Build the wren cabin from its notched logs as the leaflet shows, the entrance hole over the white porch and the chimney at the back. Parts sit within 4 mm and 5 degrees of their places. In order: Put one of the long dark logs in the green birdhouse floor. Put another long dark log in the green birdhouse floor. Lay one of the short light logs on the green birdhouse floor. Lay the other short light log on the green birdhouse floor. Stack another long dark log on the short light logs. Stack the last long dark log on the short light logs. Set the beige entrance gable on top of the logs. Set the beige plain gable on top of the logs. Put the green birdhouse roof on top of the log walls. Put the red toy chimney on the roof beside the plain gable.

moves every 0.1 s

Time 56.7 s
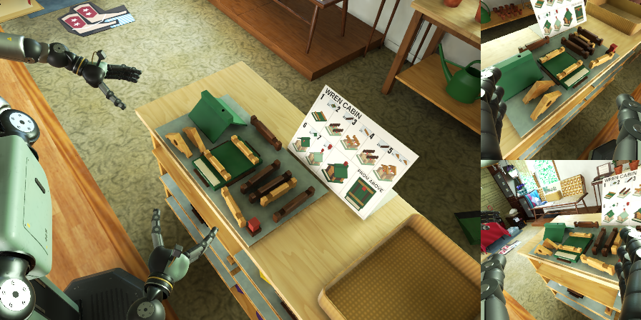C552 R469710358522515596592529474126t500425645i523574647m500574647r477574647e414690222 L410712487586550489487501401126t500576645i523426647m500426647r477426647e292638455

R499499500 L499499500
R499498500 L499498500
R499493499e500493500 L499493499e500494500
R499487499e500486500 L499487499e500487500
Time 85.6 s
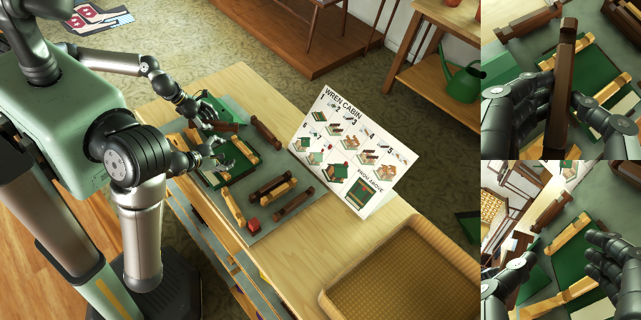C552 R491757453561552560524561424055t500463645i523536647m500536646r477536646e443732336 L477757490566575498499499400016t500517644i523483646m500483646r477483646e355700511

R519508476485494492500 L508509489507482499500e508527480
R519508476485494492500 L508509489507483500500e508533472
R519508476484494492500 L508510489506482501500e510534467
R518508476484494492500 L508510491506482501500e512529469
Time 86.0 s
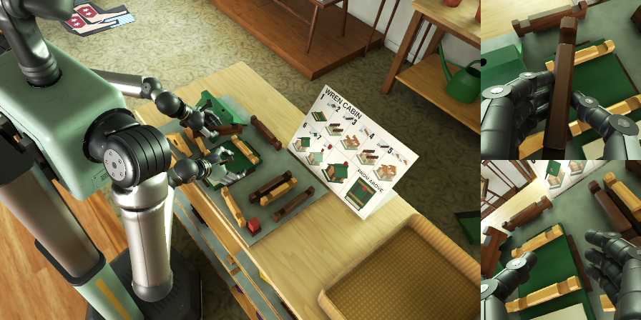C552 R500761443562557553538538416055t500463645i523536647m500536646r477536646e450729330 L481762487562575522525508404016t500517644i523483646m500483646r477483646e359713500

R518508476485495492500 L508511491506482502500e517519478
R518508476485494492500 L507511490506482502500e528506491
R518508477485494492500 L507511490506483503500e537494501
R517508478486495492500 L507511492506484503500e542490503
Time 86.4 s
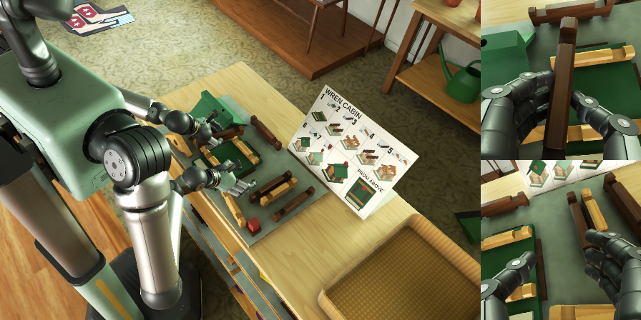C552 R508765433565561546549514414055t500463645i523536647m500536646r477536646e457727325 L484767484551575543548517414016t500517644i523483646m500483646r477483646e370717495

R515506482488496493500 L507510494505486502500
R512505484489496494500 L505510494504488502500
R509504487491497496500 L504509495503490502500
R506503490493498497500 L502510496502493501500
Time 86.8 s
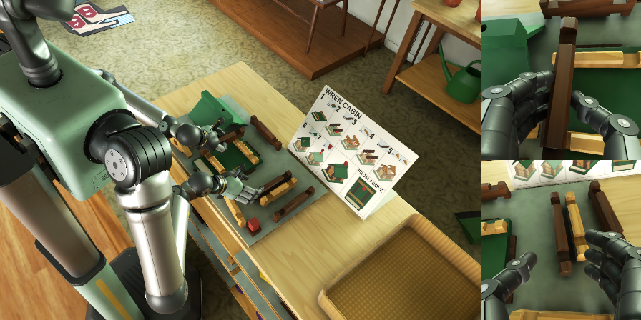C552 R514767426567562540554497416055t500463645i523536647m500536646r477536646e460725322 L487772482540573555562523425016t500517644i523483646m500483646r477483646e385714493

R503501494 L501506498
L499501500500499500500
hold
hold
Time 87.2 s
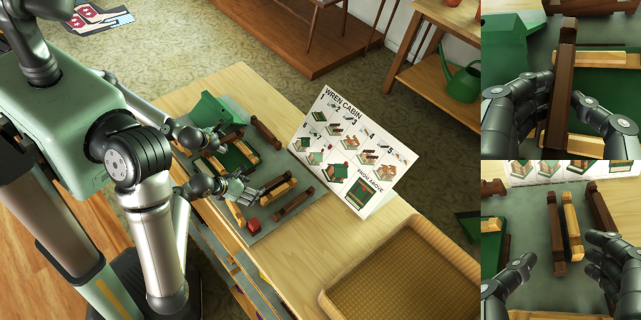C552 R514767425568562540554495416055t500463645i523536647m500536646r477536646e461725321 L487773482539573556563523426016t500517644i523483646m500483646r477483646e387714492

Lt500479491m500513495r500513495
hold
R498499500
R497499501 L498500500
hold
